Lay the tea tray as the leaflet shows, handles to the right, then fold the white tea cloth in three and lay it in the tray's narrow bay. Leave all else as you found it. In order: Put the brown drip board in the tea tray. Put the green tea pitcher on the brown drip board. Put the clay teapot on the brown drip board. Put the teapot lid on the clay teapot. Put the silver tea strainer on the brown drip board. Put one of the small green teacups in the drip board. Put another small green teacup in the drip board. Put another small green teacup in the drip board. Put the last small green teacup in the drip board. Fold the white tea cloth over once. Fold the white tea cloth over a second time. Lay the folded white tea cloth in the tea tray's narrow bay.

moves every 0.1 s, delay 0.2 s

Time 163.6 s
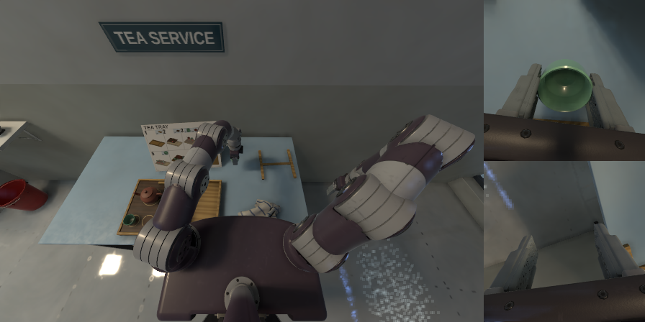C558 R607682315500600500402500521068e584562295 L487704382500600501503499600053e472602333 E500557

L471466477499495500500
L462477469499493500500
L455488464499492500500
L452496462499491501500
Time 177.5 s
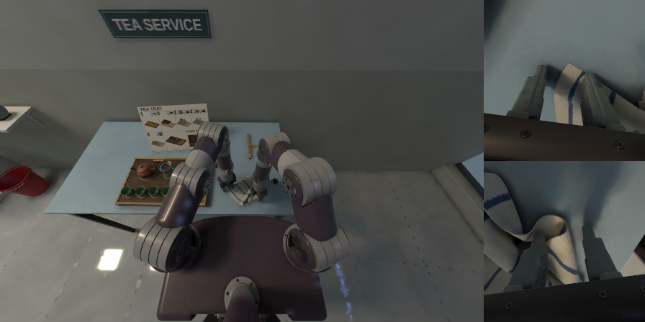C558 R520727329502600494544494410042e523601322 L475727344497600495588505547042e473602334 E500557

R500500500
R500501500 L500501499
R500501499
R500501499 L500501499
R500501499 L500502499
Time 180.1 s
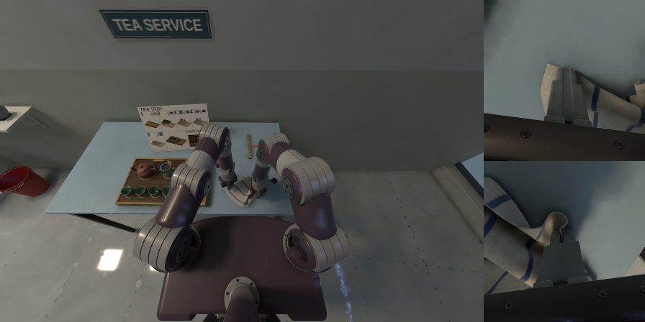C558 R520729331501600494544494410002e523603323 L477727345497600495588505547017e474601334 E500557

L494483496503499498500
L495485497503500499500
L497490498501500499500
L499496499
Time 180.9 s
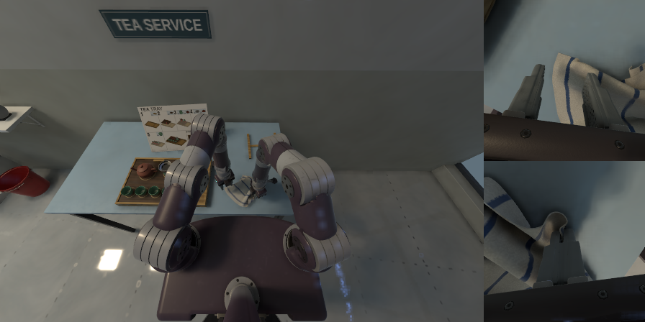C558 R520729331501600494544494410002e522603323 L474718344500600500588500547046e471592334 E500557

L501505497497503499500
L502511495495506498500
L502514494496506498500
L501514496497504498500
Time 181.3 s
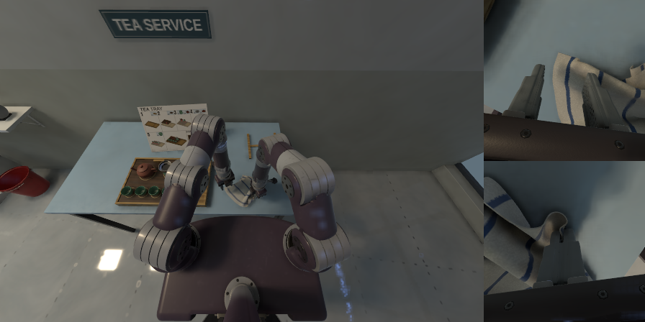C558 R520729331501600494544494410002e522603323 L475719344500600498589501546046e471593334 E500557

L501513497498502499500
L501510499
L500506500
hold
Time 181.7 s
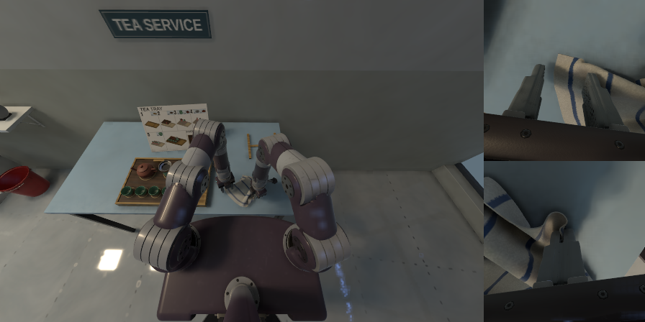C558 R520729331501600494544494410002e523603323 L475725342502600493592501540046e471600335 E500557

L500499499
hold
hold
hold
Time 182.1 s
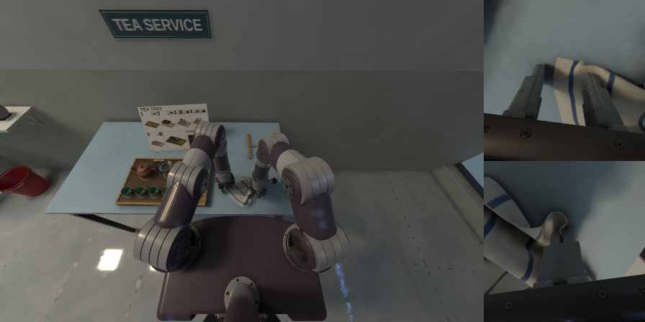C558 R520729331501600494544494410002e523603323 L475727342502600493592501540046e471601335 E500557

L500500500
L500501500
L500502499
hold
L501501499
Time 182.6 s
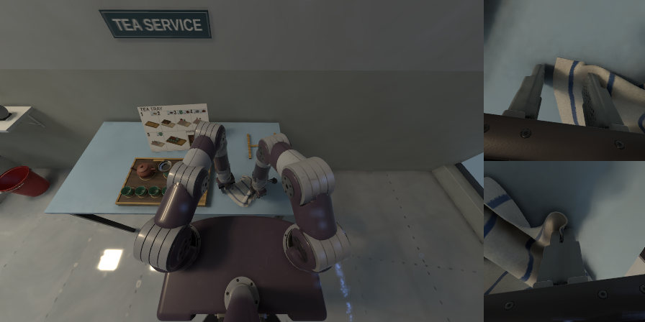C558 R520729331501600494544494410002e523603323 L475727342502600493592501540046e471601335 E500557

L501502499
L500502499
L500502499500501500492
hold
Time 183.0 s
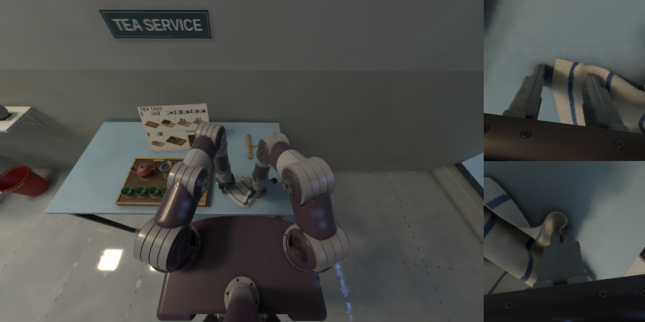C558 R520729331501600494544494410002e523603323 L476728342502600493592501540046e471602335 E500557

L501502498500500500490
hold
L501501498499500500490
hold
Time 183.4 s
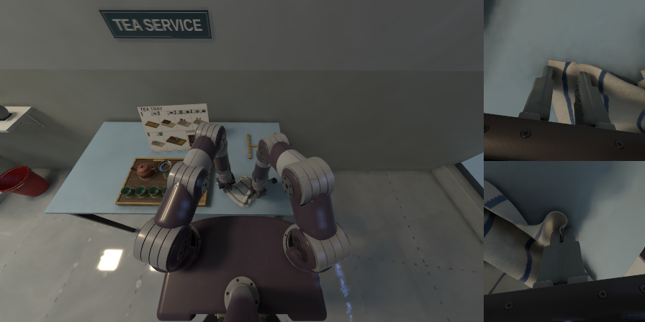C558 R520729331501600494544494410002e522603323 L476728343503600494592500539028e471602335 E500557

L501501498500500501491
L501502498
L501502499500500500495
L501501499
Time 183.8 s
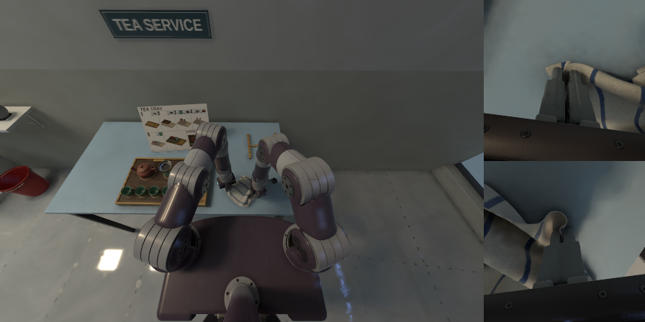C558 R520729331501600494544494410002e523603323 L477728343502600494592501539008e472602335 E500557

L501501499
hold
hold
hold
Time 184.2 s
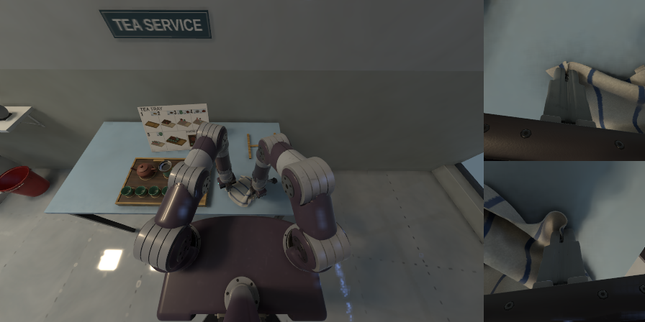C558 R520729331501600494544494410002e523603323 L477728343502600494592500539002e472602335 E500557

R501488498502501500500 L500489496501496501500
R502474497503503500500 L499475494502492501500
R504461495504505501500 L499461491503488502500
R505454492503506501500 L498454487503486502500
R506451490502506500500 L498452484502484502500
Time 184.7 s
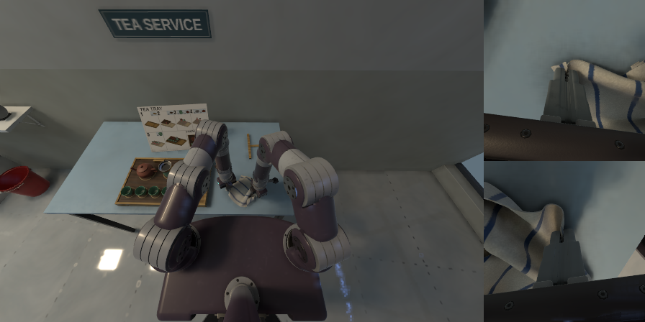C558 R520724330501600496542496409002e523597321 L477723342502600496589500545002e473597333 E500557

R506452490501506500500 L497452482501483501500
R506452490500507499500 L497453482500483501500
R507451489499507499500 L497454482499482501500
R507451488499507500500 L498454481498481501500
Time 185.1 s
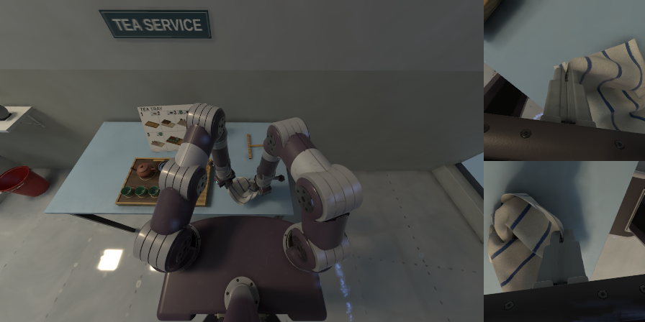C558 R522703328500600501534501406002e526578314 L476703337501600500577499564002e473576327 E500557

R507452487499508500500 L498453480499481502500
R508453486499508500500 L498453479499480501500
R509453484499508500500 L498454477499479500500
R509453483499509499500 L498456475499478500500e487465454
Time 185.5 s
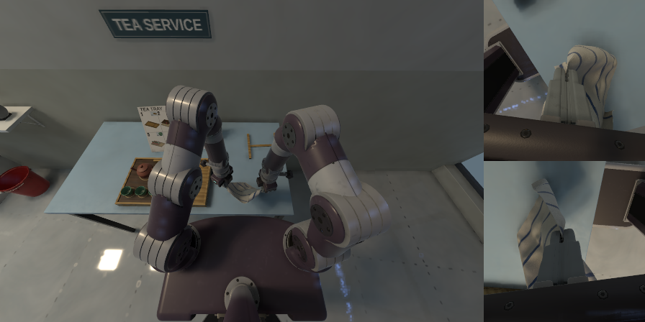C558 R526680322500600501522501402002e533555297 L475680329500600501554500584002e469553311 E500557

R509454482499510499500e514469459 L498457474499477501500e487469452
R510459478499510500500e511469464 L499461471499477501500e487473452
R511467475499509500500e510473468 L500467469499479500500e487479453
R509489476499506499500e506487482 L501484469499483500500
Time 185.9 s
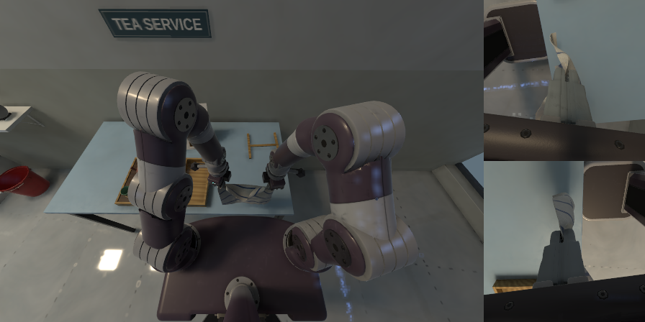C558 R529662317500600501511501401002e537544283 L475663320500600501527499596002e465541295 E500557

R507510480499504499500 L501502473498487500500
R504526489 L500521483498493500500
R502535496 L499533493
R502538500 L499538498
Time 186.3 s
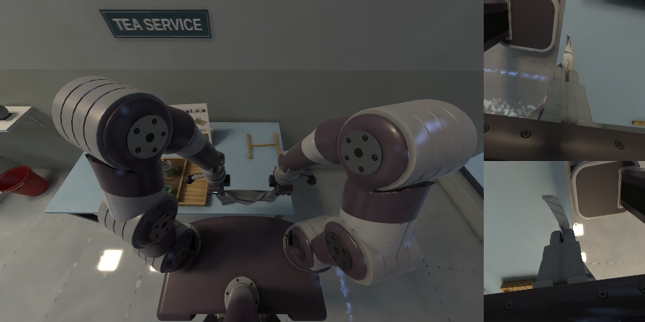C558 R533657308501600500501500400002e540538277 L475655309500600500502500600002e461535283 E500557

R502537500 L498538499
R501537502 L498538500
R501537505 L499538503
R500536515 L499537512
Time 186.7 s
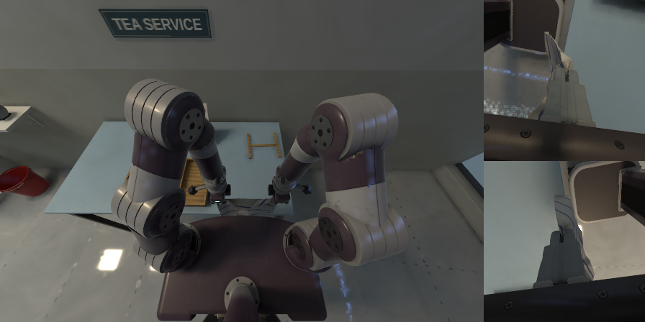C558 R534673306501600499501499400002e536547292 L475671306500600499500501600002e470545296 E500557

R500534525 L499536523
R500531534 L499534532
R500528539 L500531537
R500527540e500528537 L500529540
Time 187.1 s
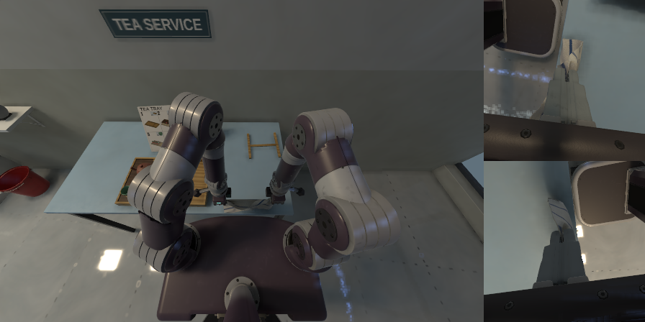C558 R534691314501600499501499400002e535566307 L474690313500600499500501600002e474565315 E500557

R500526540 L500528540
R499525541 L500527540
R499523541 L500525540
R500521542 L501522542
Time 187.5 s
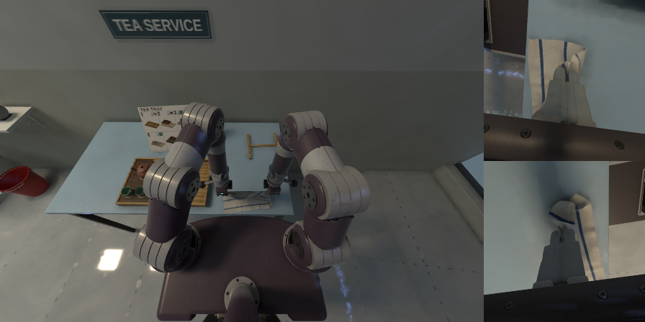C558 R534703328501600499501499400002e535577318 L474703328500600498500502600002e473576323 E500557

R500520542e502526522 L501520543
R500518542 L500519543
R500516542 L499518543
R499514543 L499516542
